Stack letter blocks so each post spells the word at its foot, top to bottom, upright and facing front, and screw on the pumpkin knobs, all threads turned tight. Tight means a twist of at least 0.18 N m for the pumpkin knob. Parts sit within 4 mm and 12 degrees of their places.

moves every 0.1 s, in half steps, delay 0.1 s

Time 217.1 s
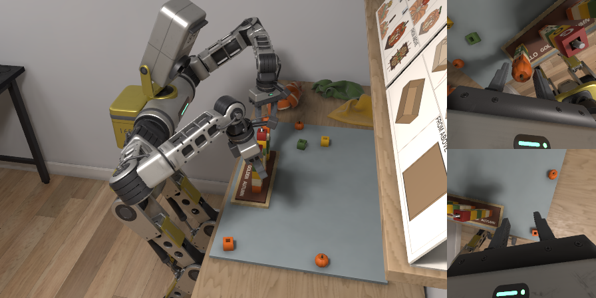C536 R520691479537593508520500402047e442668441 L530710568500600500423500437048e522655640

L500500500498394499500
L500498500500396500500
L500500500500396500500e483474496
L500500500500394500500
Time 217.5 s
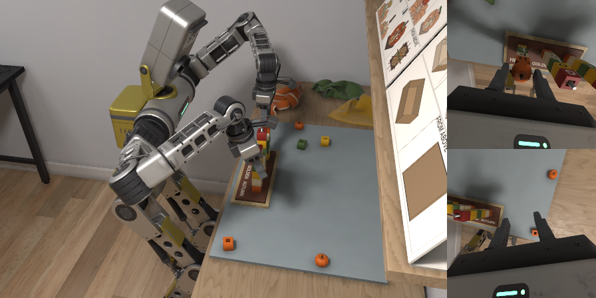C536 R520692479537593508520500402047e442668441 L530710568500600500492500400048e518649639

L499500502500394500500
L500500500500396500500e479470492
L500500500500398500500
L500498500500410500500
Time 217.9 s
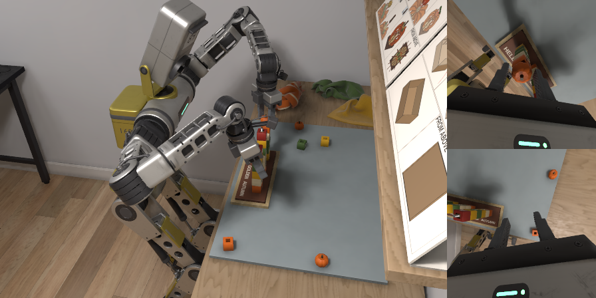C536 R520692479537593508520500402047e442668441 L530710568500600500573500432048e514643637

L500500500500430500500
L500500500500460500500
L500500500
hold
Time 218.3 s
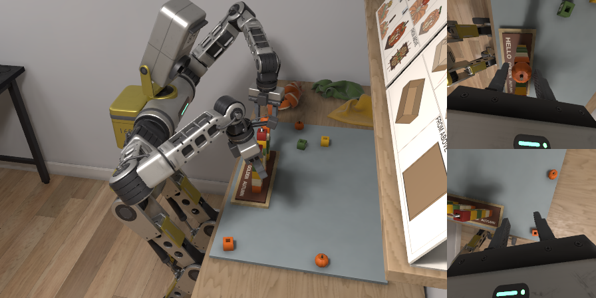C536 R520692479537593508520500402047e442668441 L530710568500600500592500461048e512641637

L500500500501502498460
L500500500501502498460
L500500500500500500463
hold
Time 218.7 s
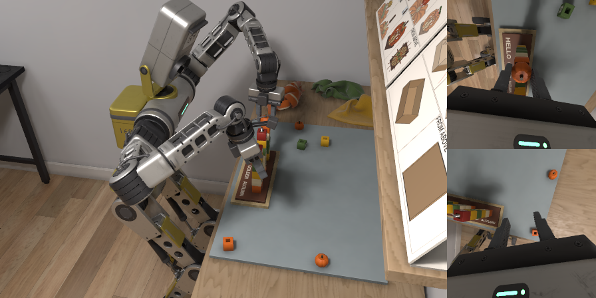C536 R520692479537593508520500402047e442668441 L530710568500600500592500460037e512641636

hold
hold
L500500500500530500500e502504504
L500500500500562500500
L500500500500582500500
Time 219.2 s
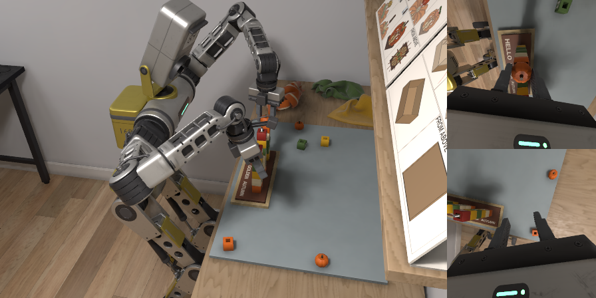C536 R520692479537593508520501402047e442668441 L530710568500600500575500434037e513643637

L500500500499596502500e518524510
L498500499499604502500
L500500500500606500500
L500500500500604500500e517526507
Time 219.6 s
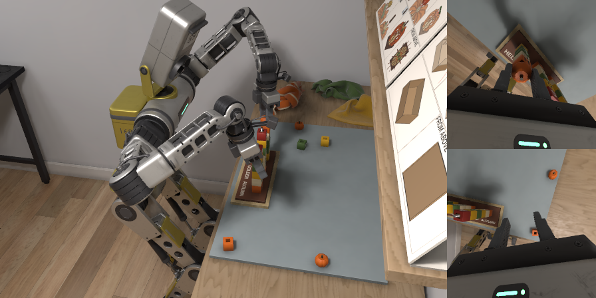C536 R520692479537593508520500402047e442668441 L530710568500600500506500400037e518649639

L500500500500604500500
L500500500500606500500
L500500500500606500500e513522502
L500500500500604500500
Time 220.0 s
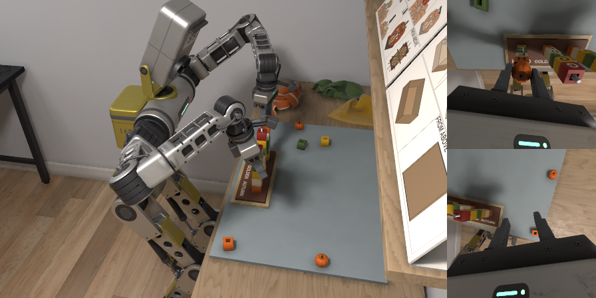C536 R520691479537593508520500402047e442668441 L530710568500600500440500420037e521654640

L500500500500604500500
L500500500500604500500e510520500
L500500500500606500500
L500500500500606500500
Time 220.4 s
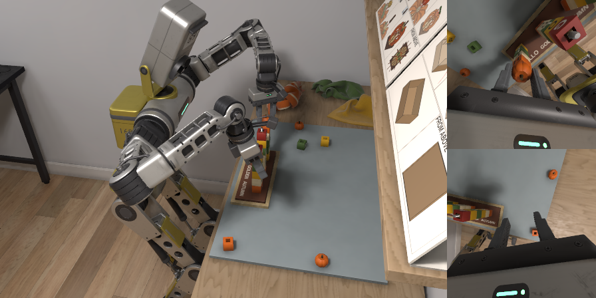C536 R520692479537593508520501402047e442668441 L530710568500600500401500488037e524659640

L500500500500604500500e508518498
L500500500500604500500
L500500500500606500500
L500500500500606500500e509518497
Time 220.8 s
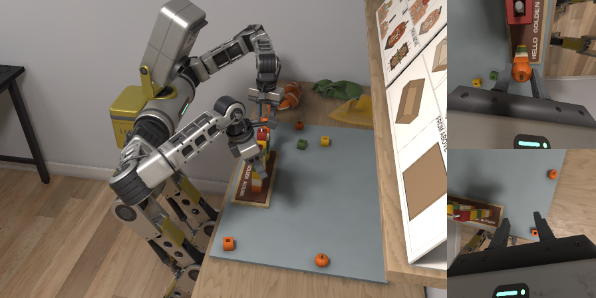C536 R520692479537593508520500402047e442668441 L530710568500600500422500563037e526665640

L500500500500604500500
L500500500500604500500
L500500500500606500500e505516496
L500500500500606500500
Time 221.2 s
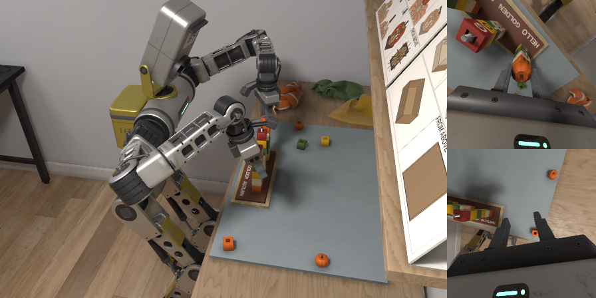C536 R520692479537593508520501402047e442668441 L530710568500600500492500600037e528668639

L500500500500606500500
L500500500500606500500e505512496
L500500500500602500500
L500500500500588500500
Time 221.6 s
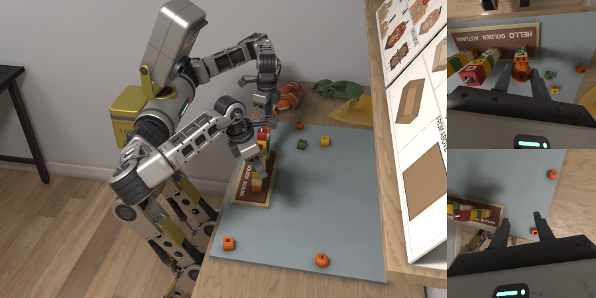C536 R520691479537593508520500402047e442668441 L530710568500600500566500576037e529672639

L500500500500570500500
L500500500500540500500
L500500500500514500500
hold
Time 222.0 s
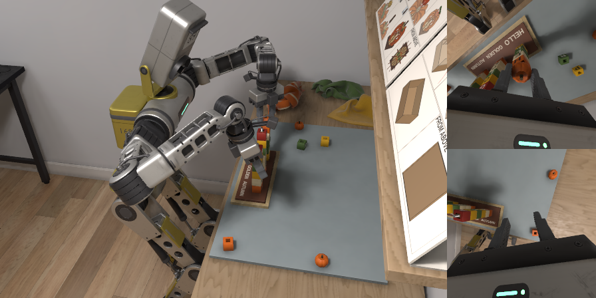C536 R520692479537593508520500402047e442668441 L530710568500600500587500549037e530674638

hold
L500500500500500500511
L500500500500494500500
L500500500500472500500
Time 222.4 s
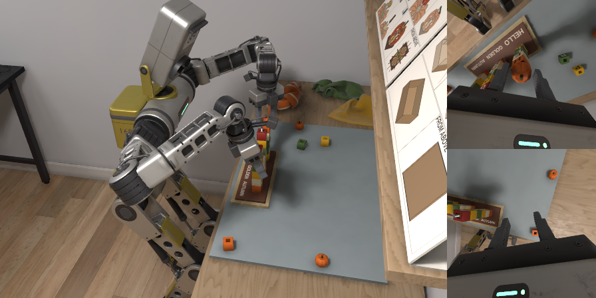C536 R520692479537593508520500402047e442668441 L530710568500600500586500551048e530674638

L500500500500444500500e496486502
L500500500500420500500
L498500499500406500500
L500500500500400500500e493480503
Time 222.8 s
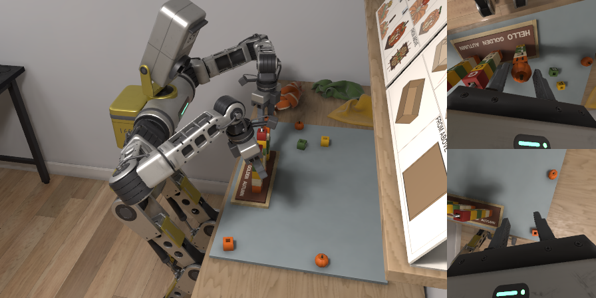C536 R520692479537593508520500402047e442668441 L530710568500600500546500589048e529671639

L500500500500398500500
L500500500500398500500
L500500500500398500500e493482503
L500500500500398500500
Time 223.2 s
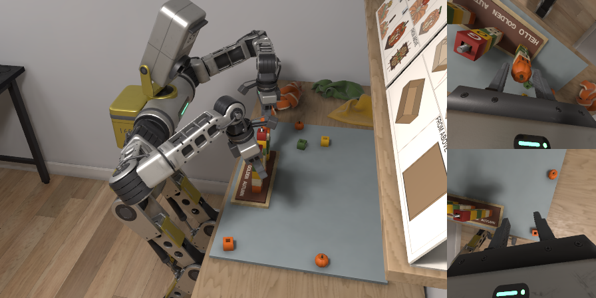C536 R520692479537593508520500402047e442668441 L530710568500600500470500595048e527667639

L500498500500400500500
L500500500500400500500e491478503
L500500500500398500500
L500498500500398500500
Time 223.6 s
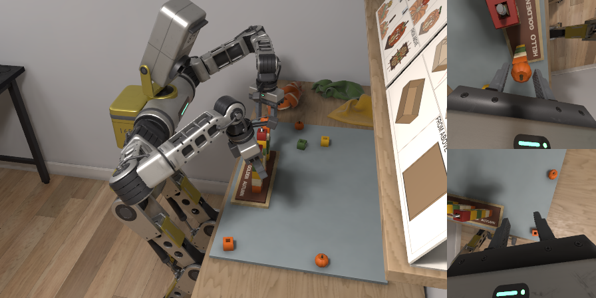C536 R520692479537593508520501402047e442668441 L530710568500600500407500538048e525663640

L500500500500398500500e490478500
L500502500500398500500
L500500500500398500500
L500500500500400500500e488478499
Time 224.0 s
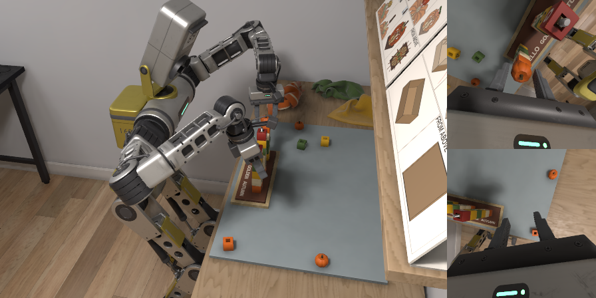C536 R520692479537593508520500402047e442668441 L530710568500600500408500462048e523659640

L500500500500400500500
L498498499500398500500
L500498500500398500500e487474498
L500500500500398500500
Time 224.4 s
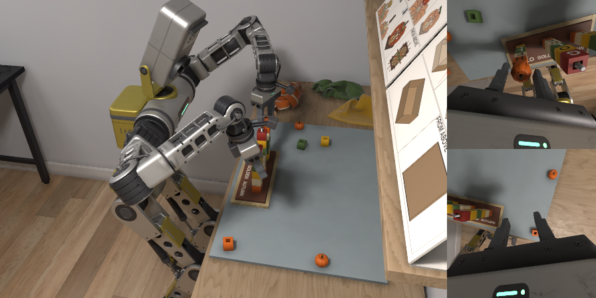C536 R520691479537593508520500402047e442668441 L530710568500600500461500408048e521653639

L500500500498398499500
L500500500498398499500e482474497
L500500500500400500500
L500500500500400500500
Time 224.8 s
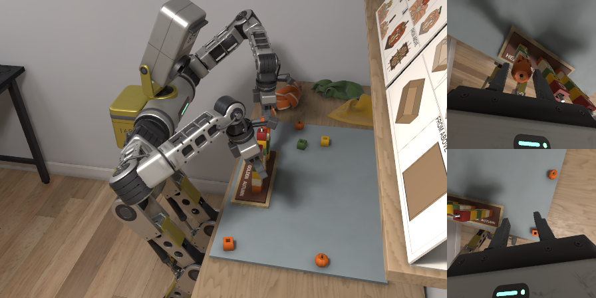C536 R520692479537593508520501402047e442668441 L530710568500600500537500407048e517648639

L500500500500398500500e480472494
L500500500500398500500
L500500500500402500500
L500500500498414499500e480476494
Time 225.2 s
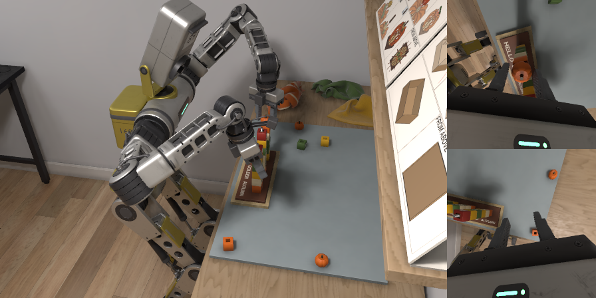C536 R520692479537593508520500402047e442668441 L530710568500600501587500450048e513642637

L500500500498432499500
L500500500500462500500
L500500500500488500500
L500500500500498500500
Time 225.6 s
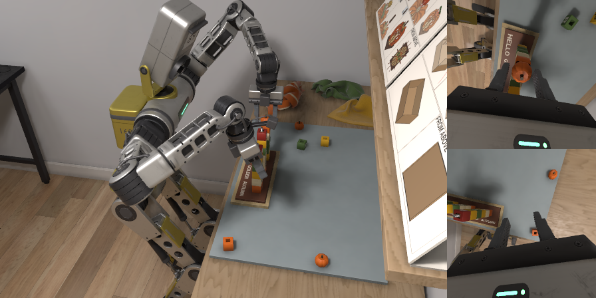C536 R520692479537593508520500402047e442668441 L530710568501600500598499481048e511640636

L500500500500500500460
L500500500500500500460
L500500500500500500460
L500500500500500500490
